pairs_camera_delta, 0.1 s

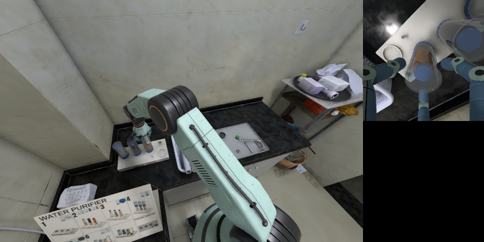R -231 116 773, 0 67 74, -58 -60 55, 63, tips 0 -40 147, 34 20 146, -34 20 147. Base. Head -16 48. Camera 827, 0 -67 -74

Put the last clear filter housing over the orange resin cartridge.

position x=+0 y=+0 z=+0 rotation rx=-0.3 ry=-18.3 rz=-20.1 thumb thumb_x=+0 thumb_y=+0 thumb_z=+0 index index_x=+0 index_y=+0 index_z=+0 middle middle_x=+0 middle_y=+0 middle_z=+0 | base forward=+0 left=+0 turn_left=+0.0
